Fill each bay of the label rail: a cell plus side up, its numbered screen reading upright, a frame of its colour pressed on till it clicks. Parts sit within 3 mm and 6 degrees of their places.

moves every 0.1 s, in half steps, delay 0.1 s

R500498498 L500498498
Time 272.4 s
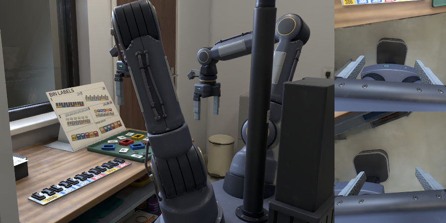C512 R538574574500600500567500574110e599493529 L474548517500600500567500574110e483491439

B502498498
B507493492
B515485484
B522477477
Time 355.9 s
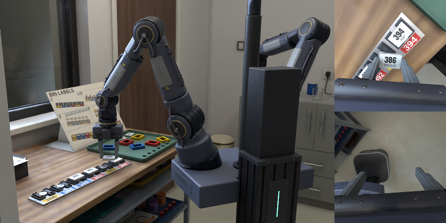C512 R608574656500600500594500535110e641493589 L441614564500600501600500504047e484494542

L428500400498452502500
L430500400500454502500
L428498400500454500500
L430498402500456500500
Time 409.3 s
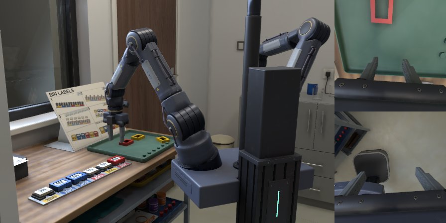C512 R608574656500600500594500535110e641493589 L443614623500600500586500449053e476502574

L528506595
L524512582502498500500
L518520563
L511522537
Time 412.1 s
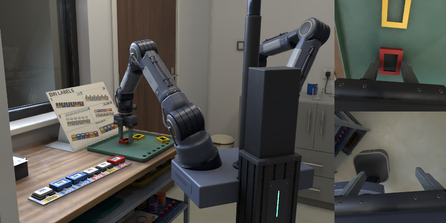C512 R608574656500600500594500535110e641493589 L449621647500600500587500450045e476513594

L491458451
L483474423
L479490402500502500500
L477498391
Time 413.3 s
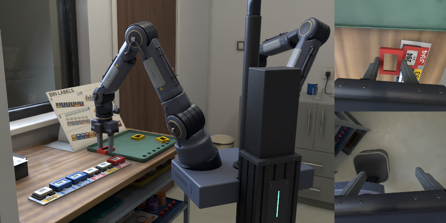C512 R608574656500600500594500535110e641493589 L435614584500600500585500447045e477497554

L474498383500502500500
L478502394498502500500
L482504407498502500500
L485512430
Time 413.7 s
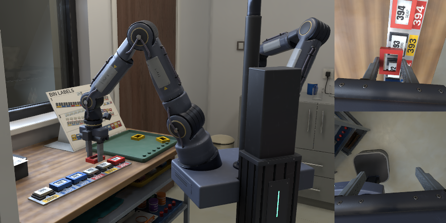C512 R608574656500600500594500535110e641493589 L430614560500600500584500445045e479496547

L491520453500502502500
L496516479
L499504494
hold
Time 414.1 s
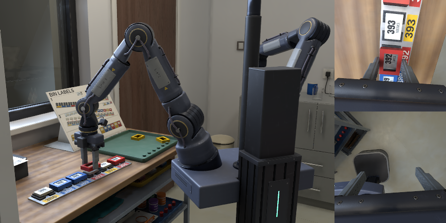C512 R607574656500600500594500535110e641493589 L428617551500600500583500444045e476498546

hold
L500502498
L499504496
L499510496
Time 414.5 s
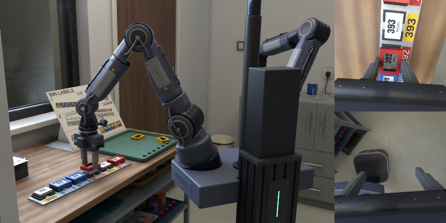C512 R608574656500600500594500535110e641493589 L427618551500600500583500444045e476498547

L500512498
L502514500
L502514500
hold
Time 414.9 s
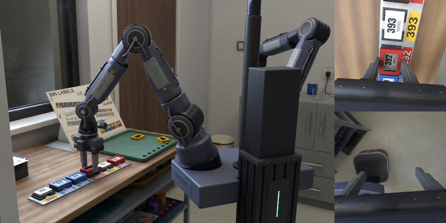C512 R608574656500600500594500535110e641493589 L427621551500600500583500444045e474499548

hold
L500498500
L500494500
hold
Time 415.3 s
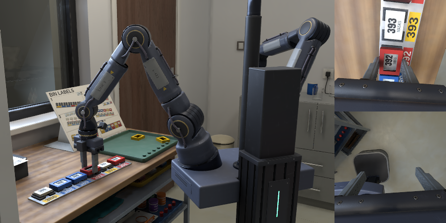C512 R608574656500600500594500535110e641493589 L427621551500600500583500445045e474499548

hold
L502504500
L502508500
hold
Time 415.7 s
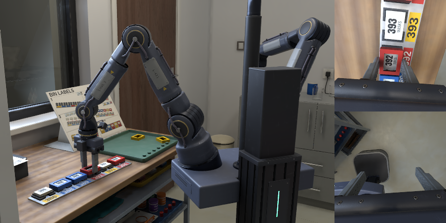C512 R608574656500600500594500535110e641493589 L427621551500600500583500445045e474499548

hold
L502498498
L504494499
hold
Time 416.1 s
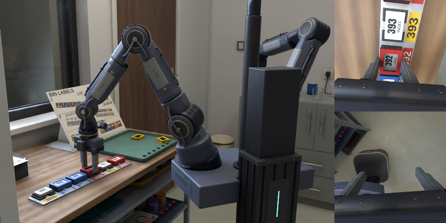C512 R608574656500600500594500535110e641493589 L427620551500600500583500444045e474499548

L502498498
L500504498
L500508498
hold
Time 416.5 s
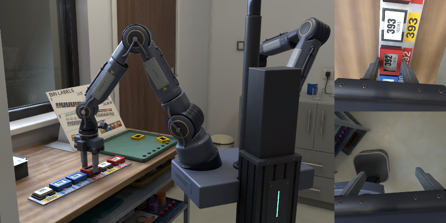C512 R608574656500600500594500535110e641493589 L427621551500600500583500445045e474499548

L502502498
hold
hold
L500504498
L500510498
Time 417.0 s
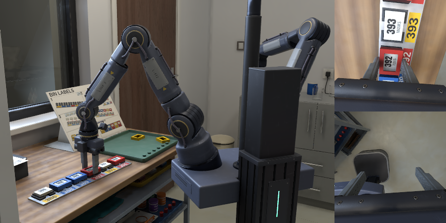C512 R608574656500600500594500535110e641493589 L428621551500600500583500445045e473499548

L500512498
L500516498
L502518498
hold
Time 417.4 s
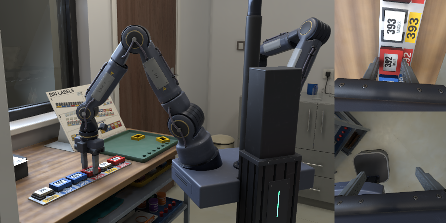C512 R608574656500600500594500535110e641493589 L428622551500600500583500445045e472500548

L500516498
hold
L500514498
L500508498
L500500498500500498510
L500500498500500500508
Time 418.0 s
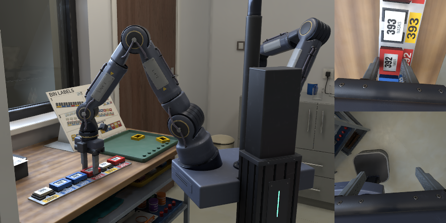C512 R608574656500600500594500535110e641493589 L428622551500600500583500445045e473500548

L500500498500500500500
hold
hold
hold
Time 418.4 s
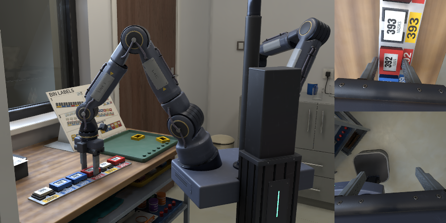C512 R608574656500600500594500535110e641493589 L427622551500600500583500445053e473500548

L502494498
L502478498
L502464502
L506460522
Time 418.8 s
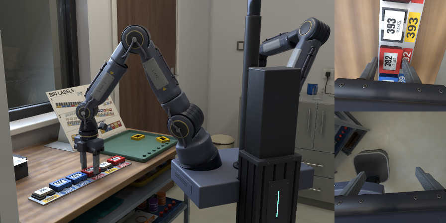C512 R607574656500600500594500535110e641493589 L428620551500600500583500444053e474499547

L513468545
L522480572500498500500
L528492593
L532500604500498500500
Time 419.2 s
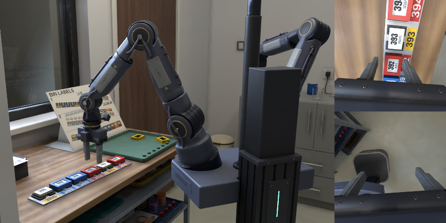C512 R608574656500600500594500535110e641493589 L430614560500600500584500445053e479496546

L533500611
L534500617500498500500e491504545
L533500613e491506553
L534500615502498498500
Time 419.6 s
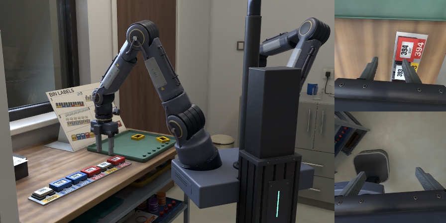C512 R608574656500600500594500535110e641493589 L437614584500600499584500446053e478496553

L535498613502496498500
L533498611
L533498613
L534500615502498500500
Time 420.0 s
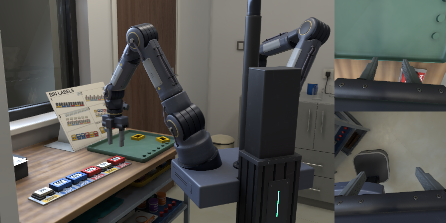C512 R608574656500600500594500535110e641493589 L445614609500600500585499448053e477499565

L534500615
L535498613500498500500
L533498613
L533498613502498500500
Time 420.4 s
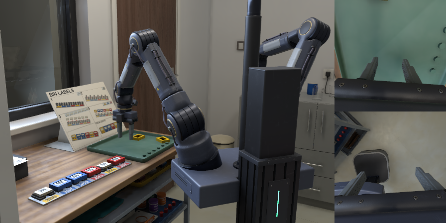C512 R608574656500600500594500535110e641493589 L452614634500600499586499449053e478504581

L533500613502498500500
L531506600502498500500
L527514591
L520520565
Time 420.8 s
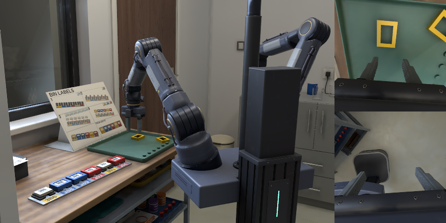C512 R608574656500600500594500535110e641493589 L459614658500600500587500450053e481512597

L512522541500498500500
L505514517
L501504504502500500500
hold
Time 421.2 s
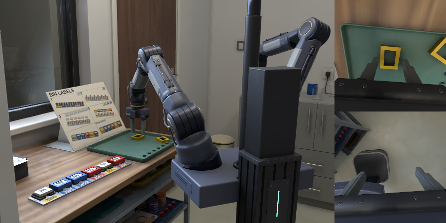C512 R608574656500600500594500535110e641493589 L462619669500600499587499451053e483519605

hold
L498518498
L496534497
L498530498
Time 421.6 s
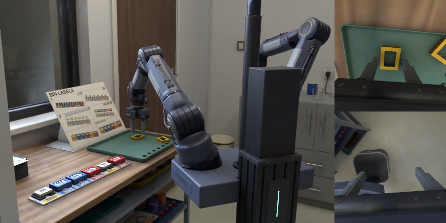C512 R608574656500600500594500535110e641493589 L462620669500600500587500451053e482519605

L500514498500500500481
L500504498
hold
hold
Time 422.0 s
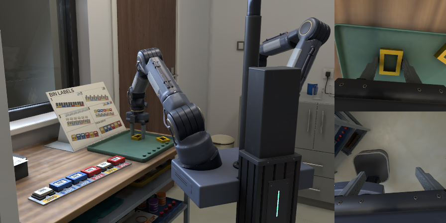C512 R608574656500600500594500535110e641493589 L462624669500600500587500451053e482521607

hold
hold
L500496498
L500476498
L501454494
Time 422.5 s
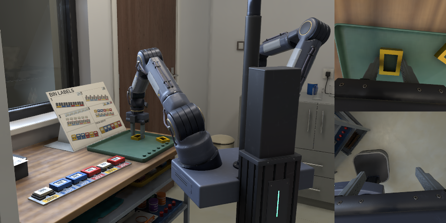C512 R608574656500600500594500535110e641493589 L462624669500600500587500451045e482521607

L496448477
L491458453500502500500e503462462
L484476427
L478488406500502500500
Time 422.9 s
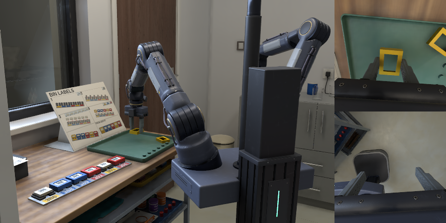C512 R608574656500600500594500535110e641493589 L461614662500600500587500450045e482515601

L474496395500502500500
L475498391498502500500
L477500389498502500500
L475500389500502500500
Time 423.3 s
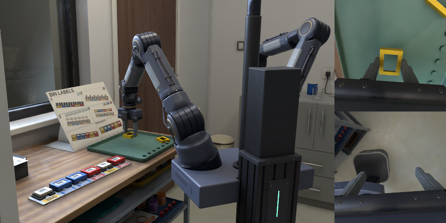C512 R608574656500600500594500535110e641493589 L455614639500600500586500449045e480506586

L474498385500502500500
L476498385
L475498389498504500500
L475498389
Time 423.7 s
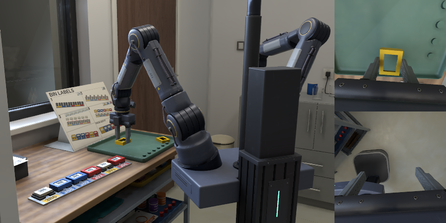C512 R608574656500600500594500535110e641493589 L449614615500600500585500448045e478500570

L476500387500502500500
L476500385500502500500
L475498389
L475498391498502500500
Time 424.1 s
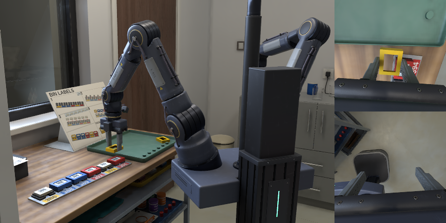C512 R608574656500600500594500535110e641493589 L443614590500600501584500446045e479496555

L477500398
L481504409500502502500
L485514432500502502500
L492520456
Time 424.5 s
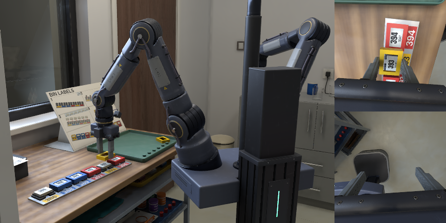C512 R608574656500600500594500535110e641493589 L438615570500600500583500445045e482495547

L496514479
L499504494
hold
hold
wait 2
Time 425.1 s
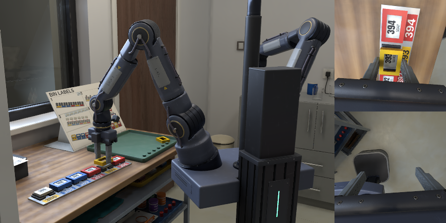C512 R608574656500600500594500535110e641493589 L437617566500600500583500445045e480496547

L502500500
hold
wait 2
L502508500
L502516500
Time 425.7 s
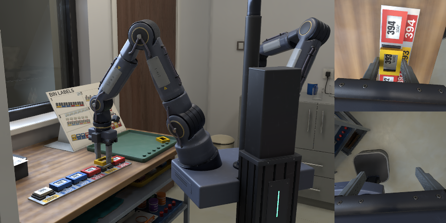C512 R608574656500600500594500535110e641493589 L437618566500600500583500445045e480496547

L500518498
L500514498
L502508498
hold
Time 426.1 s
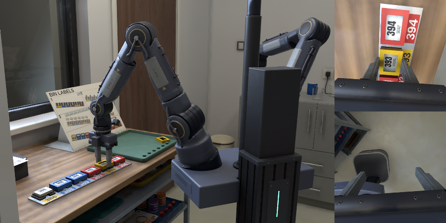C512 R608574656500600500594500535110e641493589 L438621566500600500583500444045e477497550

hold
hold
L500504500
L500510500
L502514500
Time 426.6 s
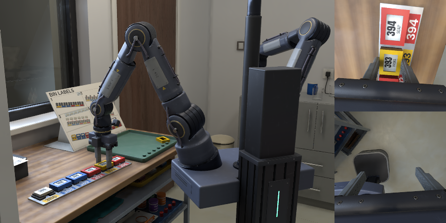C512 R608574656500600500594500535110e641493589 L438622566500600500583500445045e477497550

L502518500
L502520500
L502518500
hold
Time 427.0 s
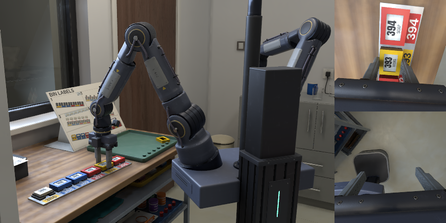C512 R608574656500600500594500535110e641493589 L437622566500600500583500445045e476497550

hold
L502508500
L502500498500500500510
L502500498500500500508
hold
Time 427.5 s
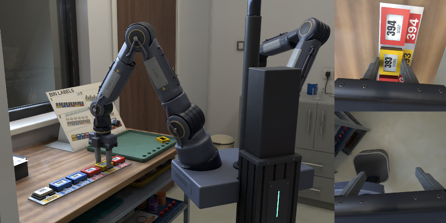C512 R608574656500600500594500535110e641493589 L438622566500600500583500445047e477497550

L500498500
L500494500
L500480500
L502466502
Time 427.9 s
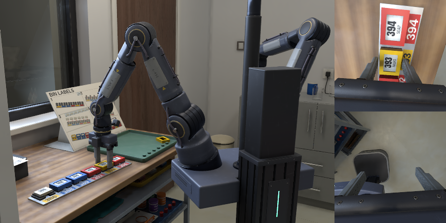C512 R608574656500600500594500535110e641493589 L438621566500600500583500445053e477497550

L513462517500494500500
L525466538500486500500
L539480563500476500500
L549494581500470500500
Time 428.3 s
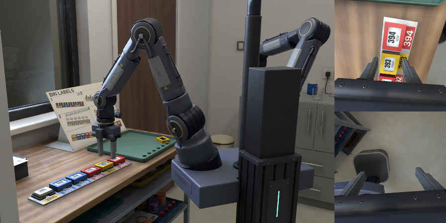C512 R608574656500600500594500535110e641493589 L441614572500600500587500451053e482495546

L559500595500466500500
L560500598500464500500
L562500598502464498500
L560498598502464498500e503502556
